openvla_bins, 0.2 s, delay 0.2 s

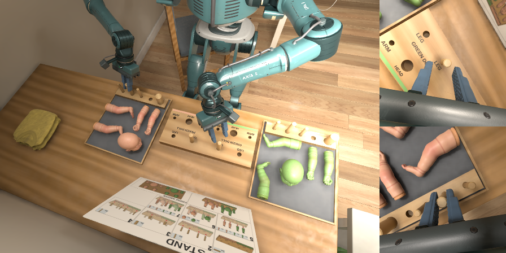R -273 -173 864, -14 69 71, -81 -50 32, 15. L 104 34 692, 24 72 66, -89 44 -15, 36. Base. Camera 755, -8 -44 -90

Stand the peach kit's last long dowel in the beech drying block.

130 143 100 127 124 119 0 157 116 123 128 121 116 83 128 128 128
